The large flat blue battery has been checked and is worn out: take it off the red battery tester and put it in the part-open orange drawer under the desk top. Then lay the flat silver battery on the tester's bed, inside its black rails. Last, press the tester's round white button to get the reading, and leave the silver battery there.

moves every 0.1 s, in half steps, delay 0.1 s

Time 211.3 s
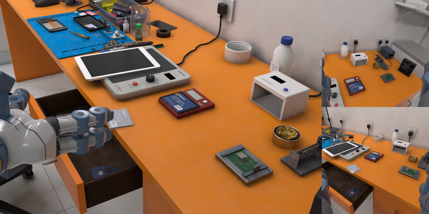C532 R466572361544513589589504455115t500428616i515570617m485570617e417492312 L441535476599508491494468405115t500572616i515429617m485429617e337472471

hold
R500502500 L500498500
R500508500e500508500 Le493506495
R500514500e498516500 Le488512490
R500520500e498522500 Le483516487
R498526498e500526500 Le479520486
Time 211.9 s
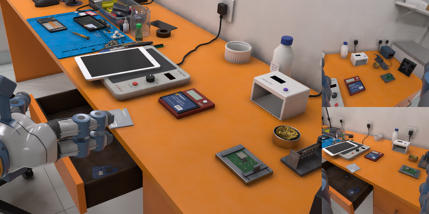C532 R466574361544513589589504455115t500428616i515570617m485570617e417494311 L441535476599508491494468405115t500572616i515429617m485429617e336474470

R500532498e500532502 Le476526483
R500536500e500536502 Le473530481
R500536500e498538500 Le473532481
R498536500e498538500 Le474532483
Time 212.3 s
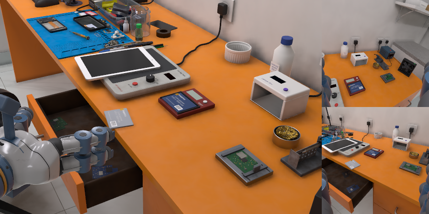C532 R466582361544513589589504455115t500428616i515570617m485570617e418501312 L441535476599508491494468405115t500572616i515429617m485429617e331479467

R500538500e500538500 Le476534485
R500536500e500536500 Le478532484
R500532500e500532500 Le483530487
R500526500e500526500 Le486526491
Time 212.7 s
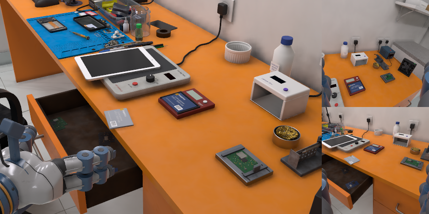C532 R466590361544513589589504455115t500428616i515570617m485570617e417509311 L441535476599508491494468405115t500572616i515429617m485429617e326487463

R500520500e500522500 Le490520492
R500514500e500514500 L500500500
R500508500
hold
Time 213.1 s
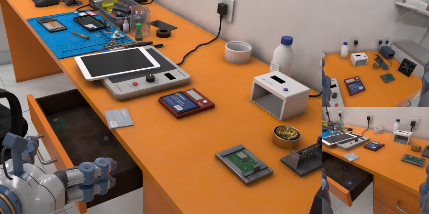C532 R466595361544513589589504455115t500428616i515570617m485570617e417514312 L441535476599508491494468405115t500572616i515429617m485429617e323491461

hold
hold
hold
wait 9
R507502523498502502500t500502500i500496500m500496500
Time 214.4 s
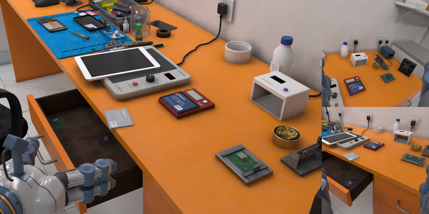C532 R466595361544513589589504455115t500428616i515570617m485570617e418514311 L441535476599508491494468405115t500572616i515429617m485429617e323491461

R517506547497504505500t500509500i500491500m500491500
R526508572495506505500t500512500i500488500m500488500
R532510589495508507500t500511499i500489499m500489499
R536510597495508507500t500510499i500490499m500490499
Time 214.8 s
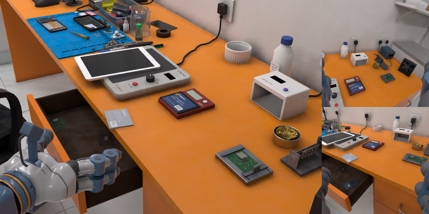C532 R469596371546516587588505453104t500436617i515562618m485562618e420514314 L441535476599508491494468405115t500572616i515429617m485429617e323491461

R536510598493508508500t500511500i500489500m500489500
R536510598493508508500t500512499i500488498m500488498
R534510597494508510500t500512497i500488496m500488496
R536510597494510510500t500505499i500498500m500498500
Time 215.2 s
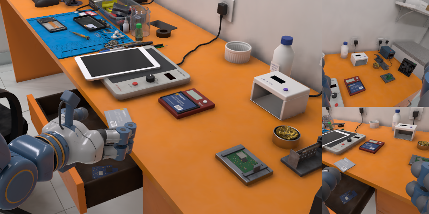C532 R477599392550522584585508448079t500448616i515550617m485550617e429517321 L441535476599508491494468405115t500572616i515429617m485429617e323491461

R536510598493510508500t500513498i500490499m500490499
R536512598493508508500t500504498i500497499m500497499
R538510598495508507500t500508498i500492498m500492498
R538510598495510507500t500498499i500501499m500501499e538520569
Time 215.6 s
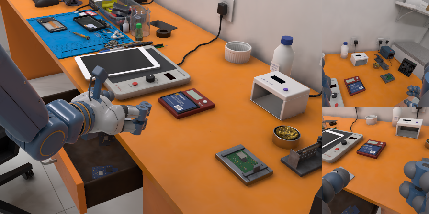C532 R485601414553529580581512442059t500459614i515541615m485541615e438520332 L441535476599508491494468405115t500572616i515429617m485429617e323491461

R536510598493510508500t500503499i500497499m500497499e533520575
R536510598493508508500t500497499i500502499m500502499
R538512596493508508500
R534514589493510508500t500497500e503496614
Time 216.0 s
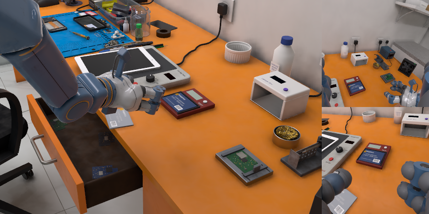C532 R492604436556536575576514437056t500460612i515539614m485539614e446525349 L441535476599508491494468405115t500572616i515429617m485429617e323491461

R530514581495510507500e479480644
R533514583495508507500e458480663
R537516590493510508500e446496670 L498500500
R539518594492512508500e442518661
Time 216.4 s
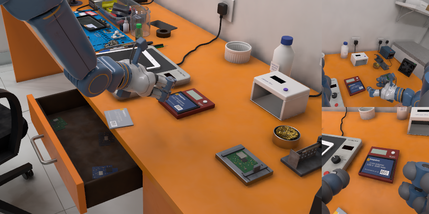C532 R499608455557542570571516432061t500458612i515541614m485541614e443523378 L441535476599508491494468405115t500572616i515429617m485429617e323491461

R538522596492512510500e447542639
R535528593494512510500e459560612
R533534585494512510500e473574590
R528534570493510508500e482572567
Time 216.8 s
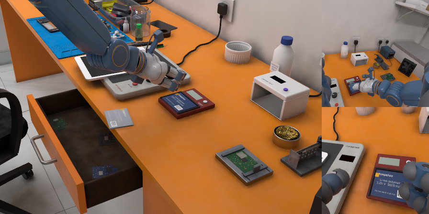C532 R507613476559551563564517426061t500458612i515541614m485541614e432531407 L441535476599508491494468405115t500572616i515429617m485429617e323491461

R519526549495508505500e491558543
R512514528497506503500
R507506511
R502500502
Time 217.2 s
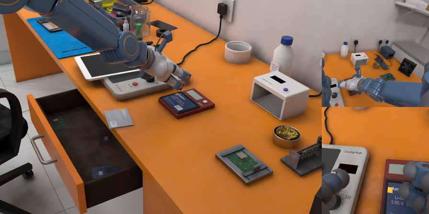C532 R511620487560556557559517421061t500458612i515541614m485541614e430543417 L441535476599508491494468405115t500572616i515429617m485429617e323491461

hold
hold
hold
R518508506500504502500
R536516513499508506500
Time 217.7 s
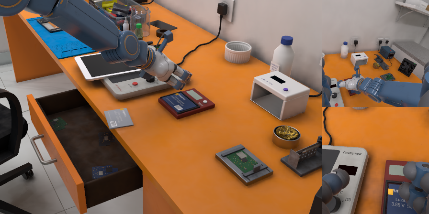C532 R512620488560556557559517421061t500458612i515541614m485541614e430544417 L441535476599508491494468405115t500572616i515429617m485429617e323491461

R545526517498508509500
R545530517497508507500
R530530508499508504500e524570488
R513526501
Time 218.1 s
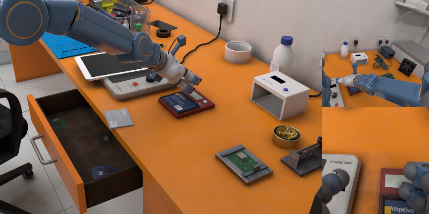C532 R520625491561560552553519417061t500458612i515541614m485541614e437558415 L441535476599508491494468405115t500572616i515429617m485429617e323491461

R504516501
R496510501
R491504498
R484502493
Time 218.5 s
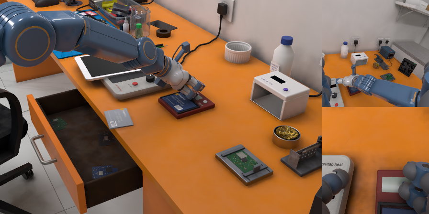C532 R522629491561560551551519416061t500458612i515541614m486541613e438565414 L441535476599508491494468405115t500572616i515429617m485429617e323491461

R475502487
R463502482
R456500475m497501501e447450538
R455500473e439458540
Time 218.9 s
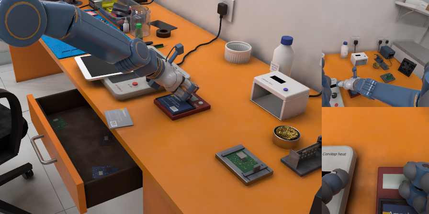C532 R517630489561560552552519417061t500458612i515541614m487541613e433556418 L441535476599508491494468405115t500572616i515429617m485429617e323491461

R457500475m496501501
R462500476
R471502482m496501500
R481500490m496501500e473496516
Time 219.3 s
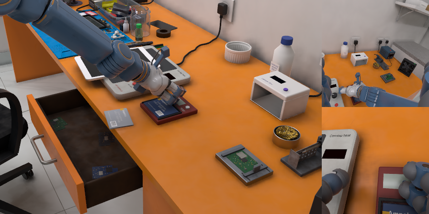C532 R508629483561560552551519416061t500458612i515541614m486541614e421549426 L441535476599508491494468405115t500572616i515429617m485429617e323491461

R489498496m496501500e482498510
R496490499
R500470498500504502500
R497456497502510508500m499500500
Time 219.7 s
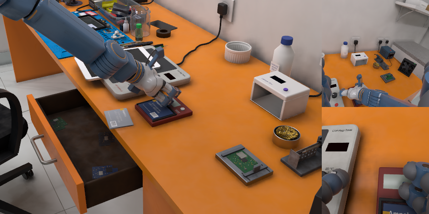C532 R505628482561560551551519416061t500458612i515541614m483541614e417547428 L441535476599508491494468405115t500572616i515429617m485429617e323491461

R494464491502526518500m502500500
R492480481502540528500
R491490479503546534500
R491492479506548536500e545480453
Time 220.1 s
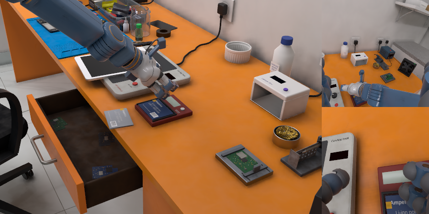C532 R504621479561568541532526409061t500458612i515541614m484541614e420538422 L441535476599508491494468405115t500572616i515429617m485429617e323491461

R491494479506548536500e547492455
R491498477503548534500e545506463
R491504477503546534500e539516471
R491506477503546534500e539526475
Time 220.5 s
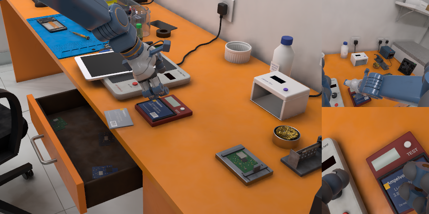C532 R502620475553582522489532406061t500458612i515541614m484541614e429536413 L441535476599508491494468405115t500572616i515429617m485429617e323491461

R491506477504548536500e540534477
R491508477504548536500e535540482
R491512477504548536500e535550482
R491512477503546534500e530552487
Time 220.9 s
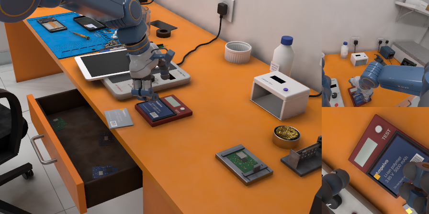C532 R500622470535593509449527418061t500458612i515541614m484541614e438543408 L441535476599508491494468405115t500572616i515429617m485429617e323491461

R493512477503544532500e525554490
R492512481503542530500e517556494
R495510485503532524500e512544497
R495506489502520516500e506530499
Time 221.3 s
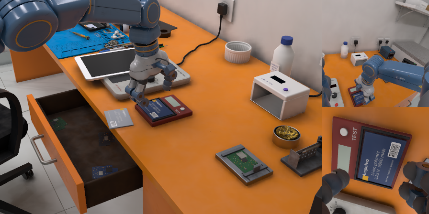C532 R499624466512599503419512442061t500458612i515541614m484541614e443554406 L441535476599508491494468405115t500572616i515429617m485429617e323491461

R497502495500510508500
R500500498500504502500
hold
hold
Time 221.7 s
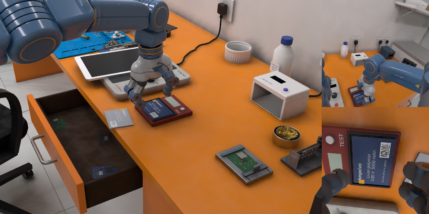C532 R498625464505600503413506451061t500458612i515541614m484541614e444559406 L441535476599508491494468405115t500572616i515429617m485429617e323491461

R498520498
R498538498500502500500
R498538498
R500526500
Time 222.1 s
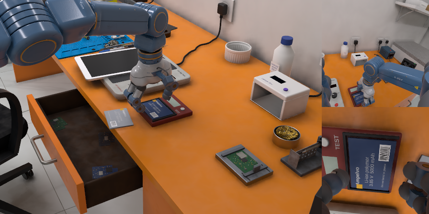C532 R498630464505600503413506451061t500458612i515541614m484541614e444560406 L441535476599508491494468405115t500572616i515429617m485429617e323491461

R498514500
hold
hold
R500506500t500502498i500497498m501497498
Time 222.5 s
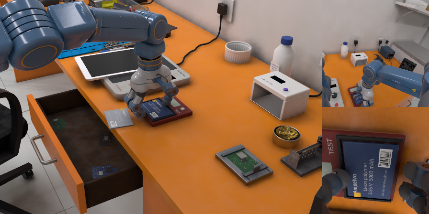C532 R498633464506600503413506452061t500458612i515541614m484541614e445562406 L441535476599508491494468405115t500572616i515429617m485429617e323491461

R500508500t500508496i500491496m501492495
R498510498t500512496i500488496m500488496
R496510499t500502500i500499500m500499500
R498506498t500502499i500499499m500499500
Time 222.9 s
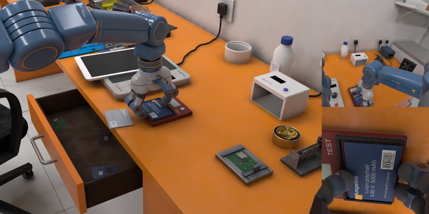C532 R498634464505600503413506452048t500464609i515534610m485534610e445563406 L441535476599508491494468405115t500572616i515429617m485429617e323491461

Rt500503498i500499499m500499500
Rt500502499m500501500
Rt500503499m500499500
Rt500504498i500498499m500498499
Rt500505498i500497499
hold
Rt500506498i500496499m500496499
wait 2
R500502500
R500498500
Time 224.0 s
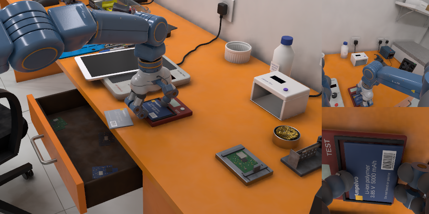C532 R498634464505600503413506452048t500464609i515534610m485534610e445563406 L441535476599508491494468405115t500572616i515429617m485429617e323491461

R498496498
R498494498
R500488500
R500480500500502500500
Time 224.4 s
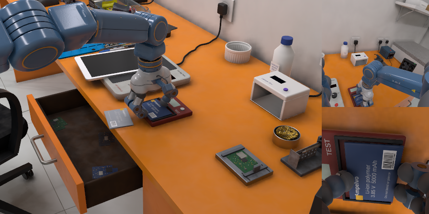C532 R498633464505600503413506452048t500464609i515534610m485534610e445563406 L441535476599508491494468405115t500572616i515429617m485429617e323491461

R498466500500514500500
R494456499500526500500
R479454497500540500500
R461462492500550500500
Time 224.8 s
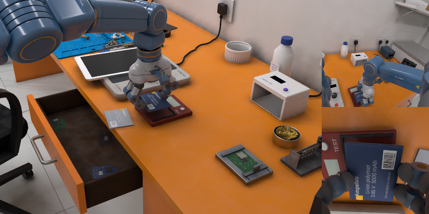C532 R497626464505600502407506465048t500464609i515534610m485534610e444558406 L441535476599508491494468405115t500572616i515429617m485429617e323491461

R448478487500556502500
R438492487501558504500
R432500489501560504500
R428502487501560504500
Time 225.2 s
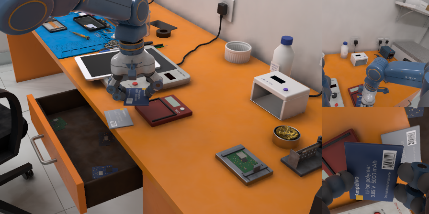C532 R485622461504600501400504506048t500464609i515534610m485534610e443543400 L441535476599508491494468405115t500572616i515429617m485429617e323491461

R429502485501558504500
R429504487501558504500e483458489
R431508487500560502500e489468486
R431514487500560502500e488474492
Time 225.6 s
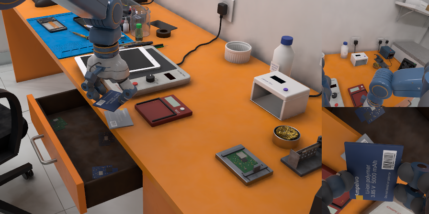C532 R469623458502600500413502549048t500464609i515534610m485534610e440532398 L441535476599508491494468405115t500572616i515429617m485429617e323491461

R436530488501558504500
R444546490501554504500
R459564493500542502500e503520516
R476574495500528502500
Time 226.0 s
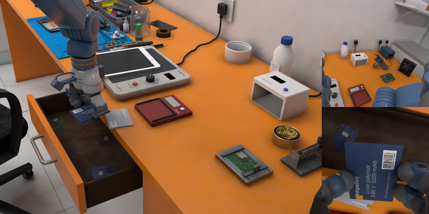C532 R456632456501600500441500580048t500464609i515534610m485534610e437528398 L441535476599508491494468405115t500572616i515429617m485429617e323491461

R491562498500516502500
R498542498500508500500
R498520500
hold
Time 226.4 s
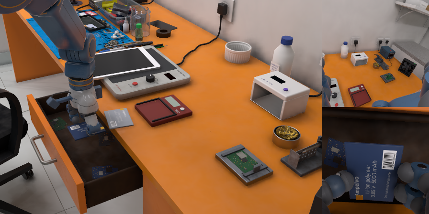C532 R454644455500600500450500587048t500464609i515534610m485534610e438535402 L441535476599508491494468405115t500572616i515429617m485429617e323491461

hold
hold
hold
R504520501
R507544503
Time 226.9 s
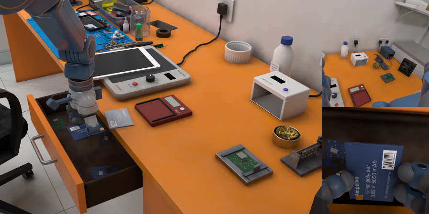C532 R454644456500600500450500587048t500464609i515534610m485534610e438535402 L441535476599508491494468405115t500572616i515429617m485429617e323491461

R507560503500502500500
R507564503
R504560501
R502552500
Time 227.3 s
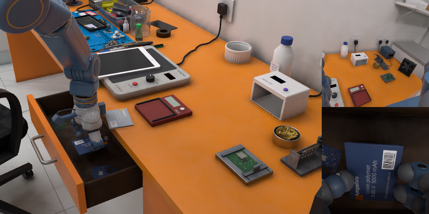C532 R456658456500600500451500587048t500464609i515534610m485534610e440545406 L441535476599508491494468405115t500572616i515429617m485429617e323491461

R500536500
R500522500
R500510500
hold
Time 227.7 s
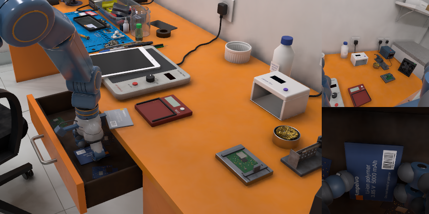C532 R456665456500600500451500587048t500464608i515534610m485534610e441552408 L441535476599508491494468405115t500572616i515429617m485429617e323491461

hold
R500500498t500504499m500497499
R500496498t500501500i500499500m500499500
R500492500t500499500i500501500m500501500
R498486500t500498501i500502500m500502501
R498468500t500497502i500503501m500503502
